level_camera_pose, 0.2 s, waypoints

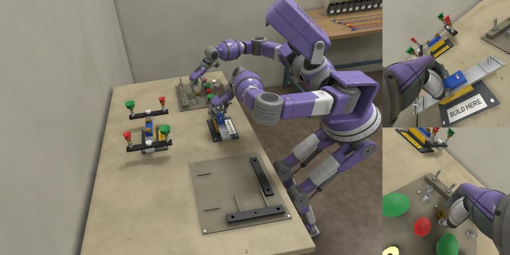R -34 785 1411, 0 100 0, -95 0 -30, 21, tips 15 22 124, 15 71 126, 6 43 74, -10 40 66. L 66 740 1065, 1 100 0, 99 -1 15, 26, tips 15 -28 124, 24 -68 125, 7 -69 125, -10 -43 56. Base. Camera 825, -6 60 80, 100 9 0
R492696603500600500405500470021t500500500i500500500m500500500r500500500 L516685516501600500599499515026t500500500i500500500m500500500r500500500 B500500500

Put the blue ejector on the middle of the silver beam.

R492696603500600500405500469020m500499500 L517686516501600501599499514012t504467486i498518494m499516493
